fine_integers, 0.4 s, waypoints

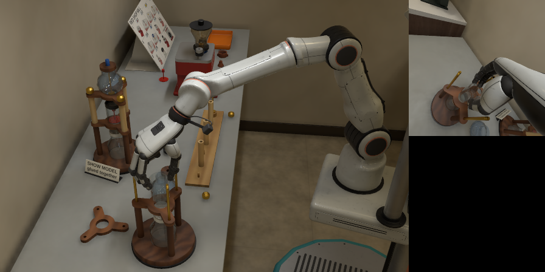R 608 405 275, 0 0 -100, 72 70 0, 49, tips 22 30 176, 34 100 178, 9 100 177, -15 61 79, -31 59 72. Base. Camera 74 1395 1244, 29 -75 -59, -93 -36 -1
60751,40494,27529,-12220,-28926,-17,4853,2174,3029,17633,3389,10003,17798,912,10020,17735,-1466,6060,7939,-3103,5915,7197,0,0,0

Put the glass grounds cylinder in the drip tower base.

60572,40614,27008,-12250,-28966,2,3372,2239,4522,17379,3271,9132,17619,901,9363,17557,-1427,6044,7973,-3031,5907,7198,-18,24,1
